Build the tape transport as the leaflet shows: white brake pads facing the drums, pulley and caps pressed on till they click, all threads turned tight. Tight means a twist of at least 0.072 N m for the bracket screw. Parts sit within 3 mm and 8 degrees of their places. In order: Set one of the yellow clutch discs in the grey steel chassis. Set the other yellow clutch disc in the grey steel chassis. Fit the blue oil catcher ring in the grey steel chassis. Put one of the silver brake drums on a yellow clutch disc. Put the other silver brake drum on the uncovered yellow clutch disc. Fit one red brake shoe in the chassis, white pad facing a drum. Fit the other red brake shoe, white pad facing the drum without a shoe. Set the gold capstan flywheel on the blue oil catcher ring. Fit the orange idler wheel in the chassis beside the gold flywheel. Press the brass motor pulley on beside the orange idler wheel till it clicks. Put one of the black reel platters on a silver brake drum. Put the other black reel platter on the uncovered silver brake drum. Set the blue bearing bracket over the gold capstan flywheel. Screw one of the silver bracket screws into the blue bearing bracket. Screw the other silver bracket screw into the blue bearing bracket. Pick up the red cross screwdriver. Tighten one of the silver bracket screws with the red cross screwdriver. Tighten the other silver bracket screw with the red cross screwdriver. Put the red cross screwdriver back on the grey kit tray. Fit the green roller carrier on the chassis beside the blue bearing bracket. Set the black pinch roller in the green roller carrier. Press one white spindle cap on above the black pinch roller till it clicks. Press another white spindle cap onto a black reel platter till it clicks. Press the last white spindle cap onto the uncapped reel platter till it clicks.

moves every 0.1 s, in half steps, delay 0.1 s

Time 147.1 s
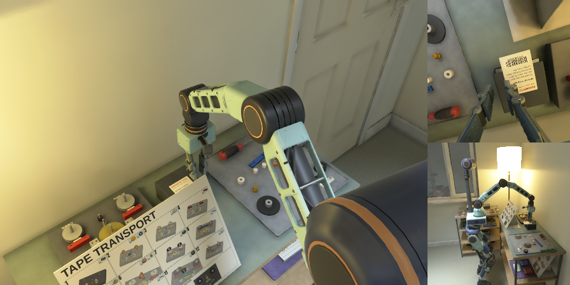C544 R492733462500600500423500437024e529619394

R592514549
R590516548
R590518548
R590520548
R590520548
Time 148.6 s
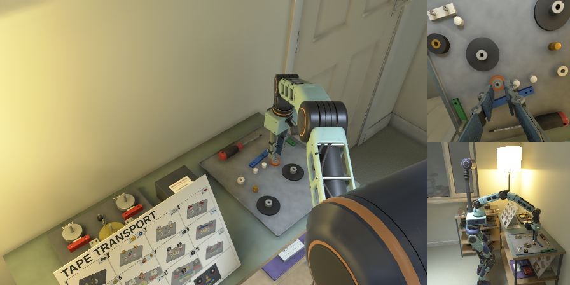C544 R553748495499600500423499437024e557643415

hold
hold
R500508500
R500518500
R499524502
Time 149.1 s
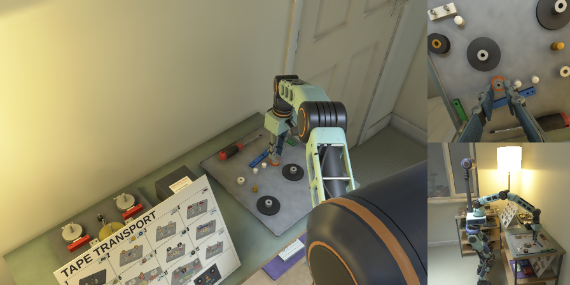C544 R553750495500600500423500437024e557643415

R499526502
R500522500
R500512500
hold
R500502500
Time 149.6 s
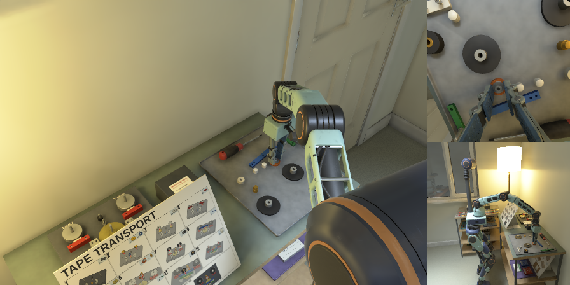C544 R553754495500600500423500437024e557646416

R500502500500500500485
R500500500
hold
hold
hold
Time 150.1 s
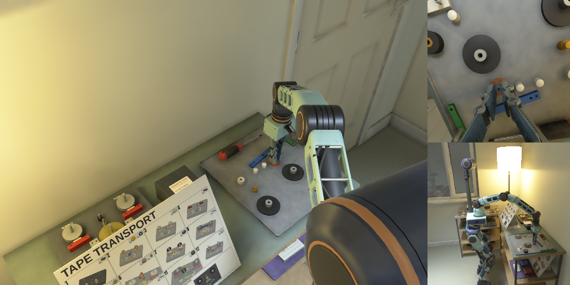C544 R553754495500600500423500437013e557646416

R500500500500500500496
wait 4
R500486500
R495470497
R472460485
R443458471
R420462459
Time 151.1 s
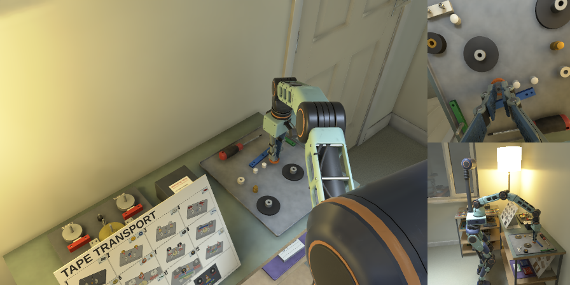C544 R549748493500600500423500437013e554638413

R409468454
R405470452e462454472
R405470452
R407470453
R405470452
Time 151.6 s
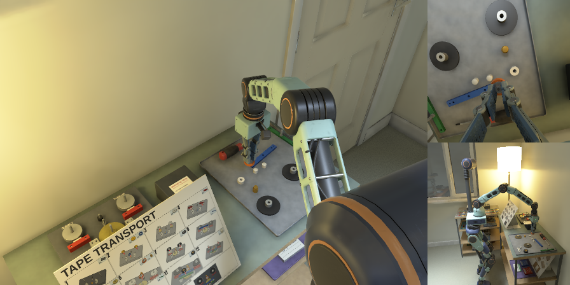C544 R524739480501600500423501437013e542626404

R404470451
R405474452
R404478451
R404482449
R404486451
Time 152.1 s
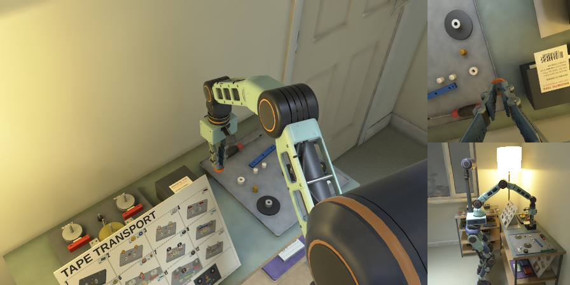C544 R498732466501600500423501437013e530620396

R400490449499500502500
R402494450
R402498450
R402500450
R400502450
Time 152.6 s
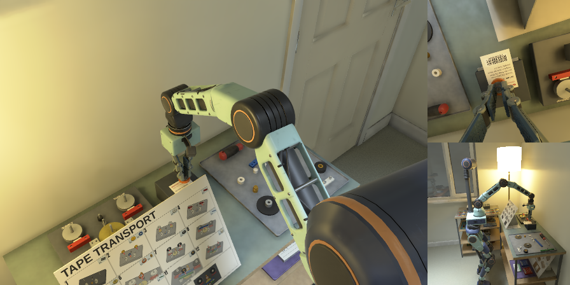C544 R471730452501600500422500437013e517621389

R402504450
R403506449
R400506450501500503500
R400508450
R404510451
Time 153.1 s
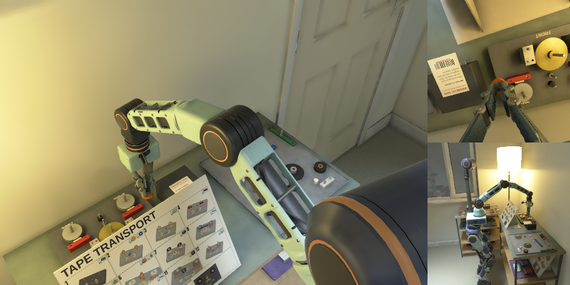C544 R444731438500600500422500437013e503628384

R405512452
R413514455
R422516460
R445518472
R468516483499500502500
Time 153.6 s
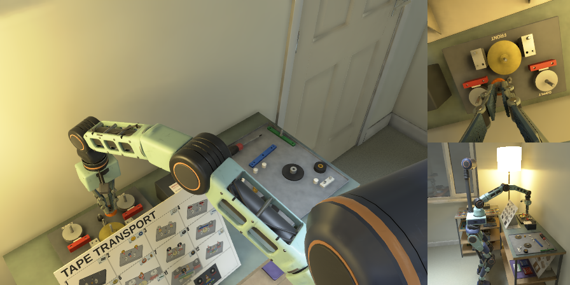C544 R421735425500600500423500437013e490641379

R487510494
hold
hold
hold
R500506500
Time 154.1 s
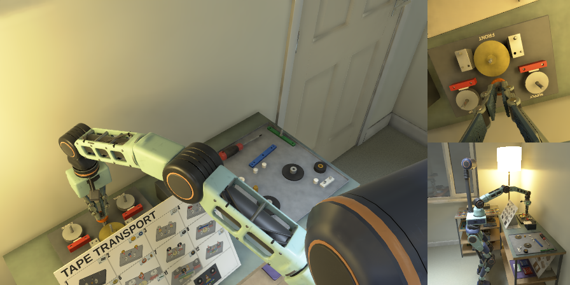C544 R418737424500600500422500437013e490643379

R500512500
R500514500
R500512500
hold
R500502500
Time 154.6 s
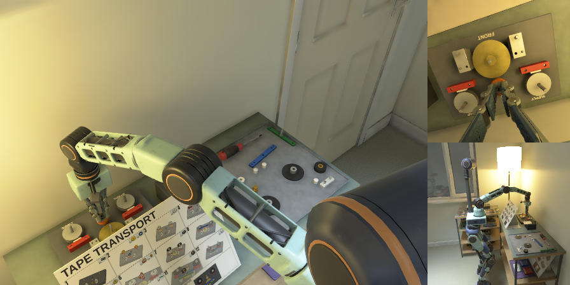C544 R418740424500600500422500437013e489644379

hold
hold
R500508500
R500518500
R500520500
R500516500501500498510
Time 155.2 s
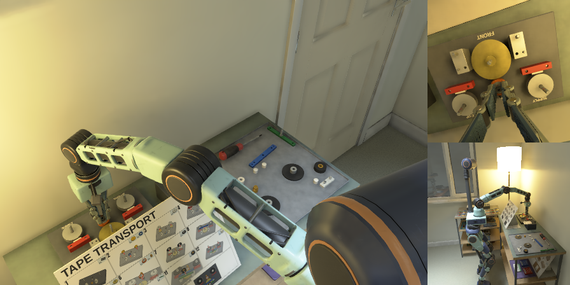C544 R418743424500600500422500437013e489646379

hold
R500504500500500500500
hold
hold
hold
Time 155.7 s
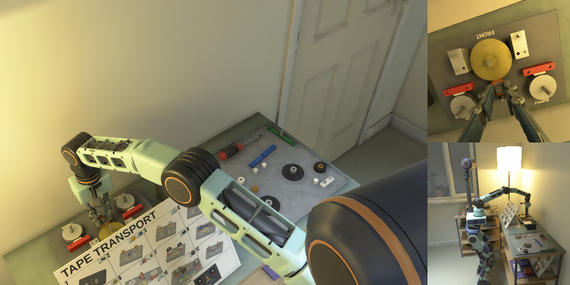C544 R418744424500600500422500437023e488647379

R502484501
R509466504
R537458519
R566462533
R586470544
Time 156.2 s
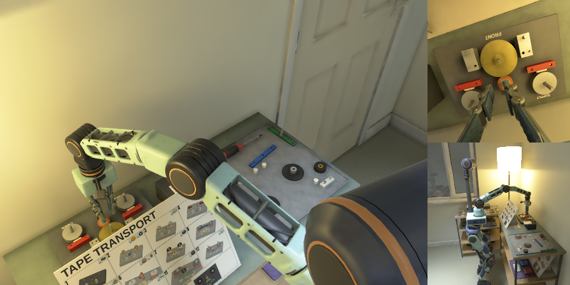C544 R426736428500600500422500437023e494637380

R589480545
R593488547
R594494545
R595496546
R595498548
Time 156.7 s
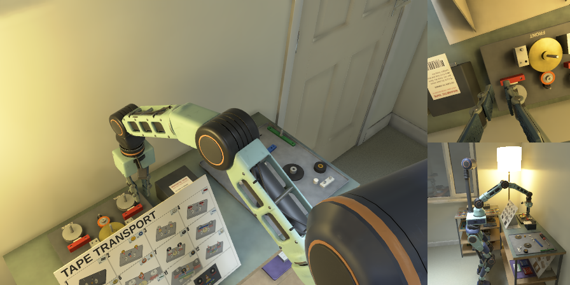C544 R451733441500600500422500437023e508625386

R595500548
R593500547
R594500544
R597500543
R600500535
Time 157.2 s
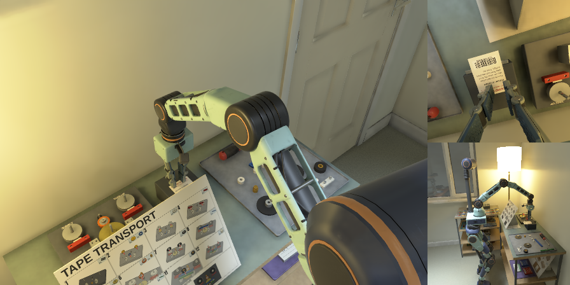C544 R477733454499600500422500437023e521620391

R601500529
R601504520
R603508515
R602516512
R601524511
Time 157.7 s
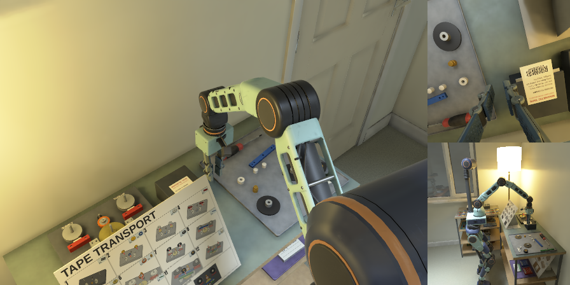C544 R505735460499600500422499437023e535615393

R598532512
R594536510
R586536509
R572532507501500498500
R549528507
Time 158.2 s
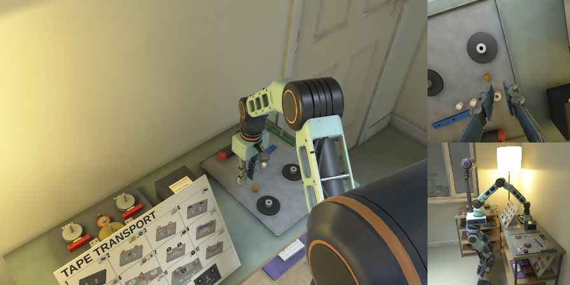C544 R529744463500600500422500437023e546616398

R529522504
R513512501
hold
hold
hold
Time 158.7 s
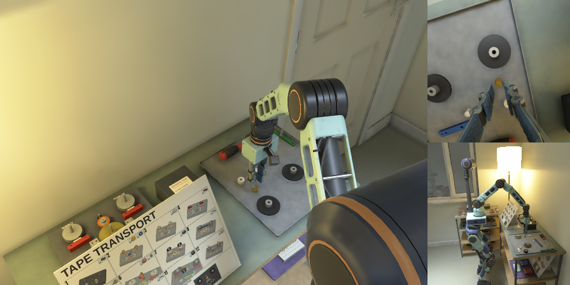C544 R533747463500600500422500437023e547618399

R500508500
R500516500
R500524500
R501526498
R501522498
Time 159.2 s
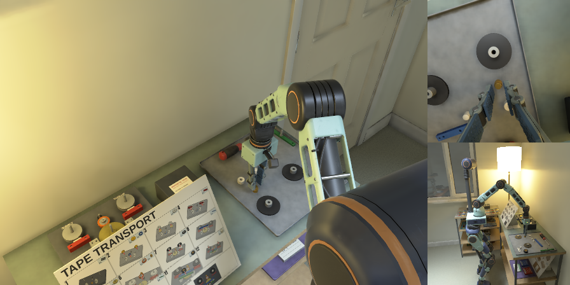C544 R533751463500600500422500437023e547620401

R500512500
R500506500
R500502500
hold
R500500500500500500485
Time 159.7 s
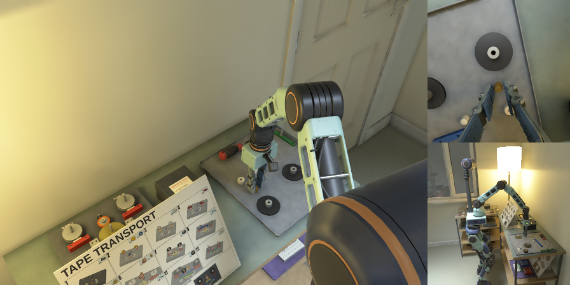C544 R533753463500600500422500437023e547621402

hold
hold
hold
hold
hold
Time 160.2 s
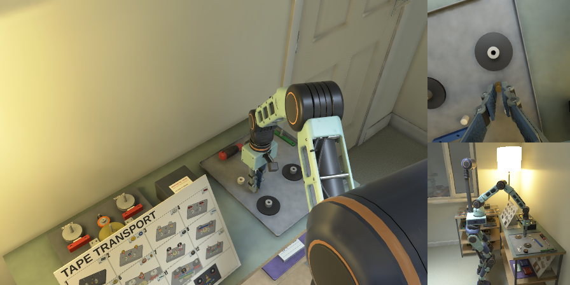C544 R533753463500600500422500437013e547621402

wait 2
R500486500
R496472500
R470458497
R443448496
R423444491
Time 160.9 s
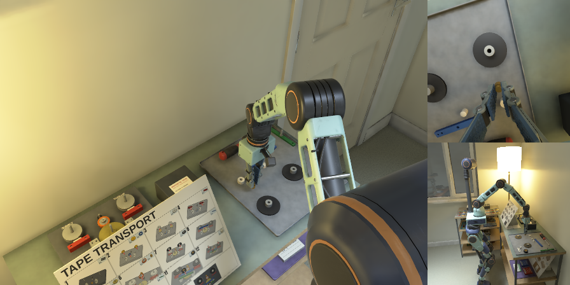C544 R527745462500600500422500437013e544617398

R412444490e469484477
R408448490
R404452489
R400462487
R398468488
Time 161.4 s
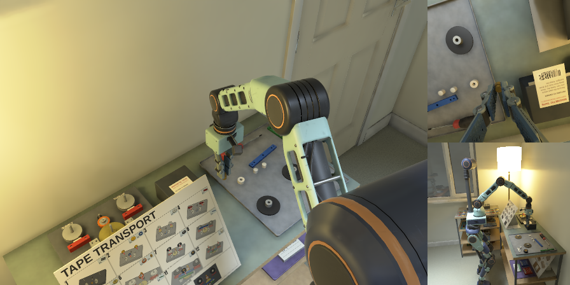C544 R501731459501600500422501437013e534614392

R395482489
R394492486
R395498485
R394498482
R392498481
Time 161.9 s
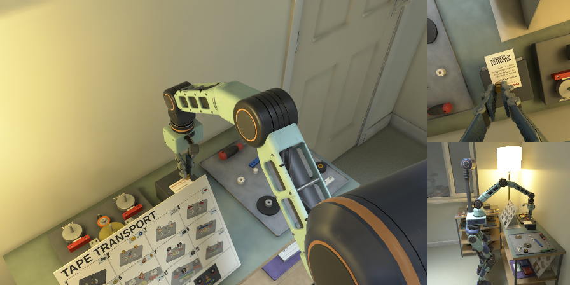C544 R472728455501600500422501437013e520621391

R392498481
R395498480
R396498481
R406502483
R417506484
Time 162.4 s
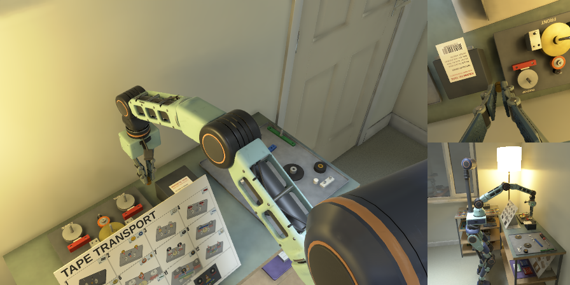C544 R444728449501600500422501437013e504635390

R441510488
R465510495
R485506500
R496502500499500502500
hold
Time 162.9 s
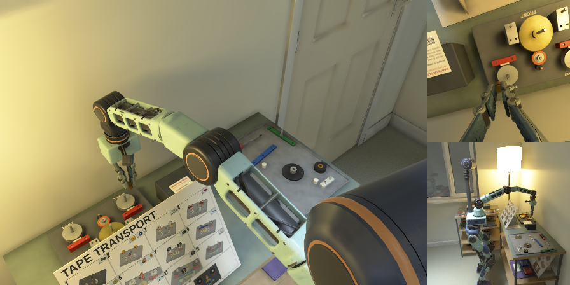C544 R435730447500600500422500437013e499643389

hold
hold
B500504500
B500511500
B500519500
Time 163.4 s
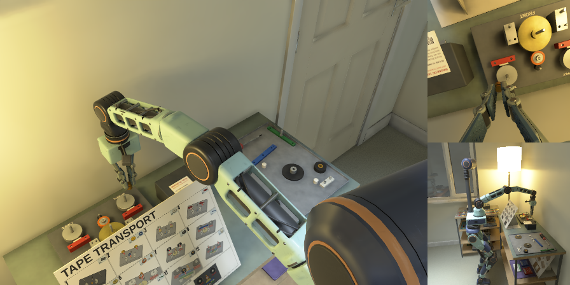C544 R434730446500600500422500437013e497643388

B501525500
B501529500
B501531500
B500532501
B500530501
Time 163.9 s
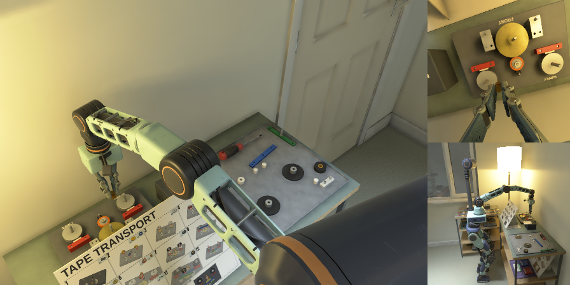C544 R421730436500600500423500437013e485643378

B500526500
B501521500
R502500501 B501514500
B500506500
hold
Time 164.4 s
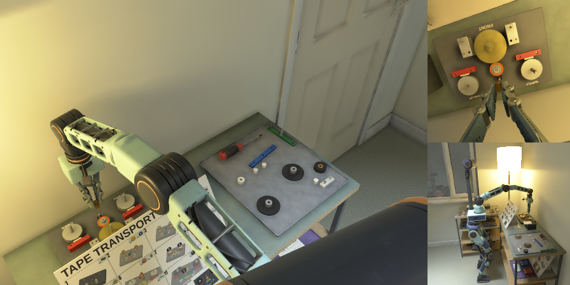C544 R414730430500600500423500437013e477642372

hold
hold
hold
R496512498
R495526496
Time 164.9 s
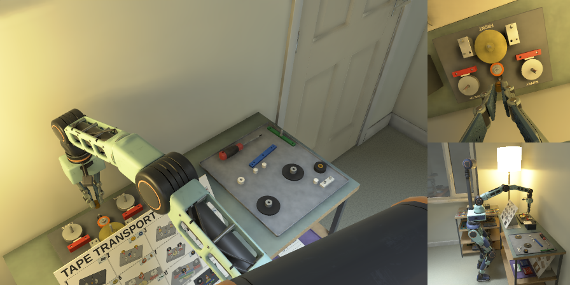C544 R414731430500600500423500437013e478643372

R497530497
R500524500
R500514500
hold
hold
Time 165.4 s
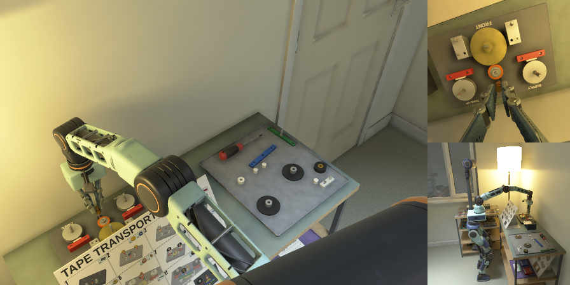C544 R413736429500600500423500437013e477645372

hold
R500506500
R501512503
R501516503
R500514500
R501512498
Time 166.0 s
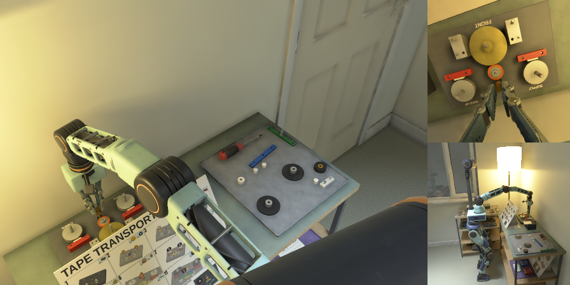C544 R413739430500600500423500437013e477646373

R500508500
hold
R500502500
hold
hold
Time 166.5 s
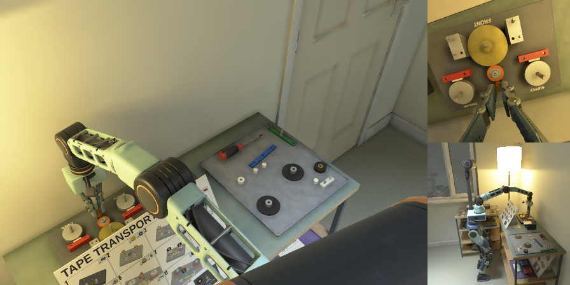C544 R414740429500600500423500437013e476647373

R500504500
R500510500
R500512500
R500510500
R500510500
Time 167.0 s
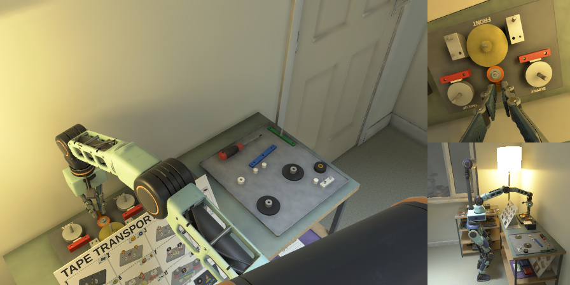C544 R413742429500600500423500437013e476648373

R500514500
R500522500
R500530500
R500538500
R500542500
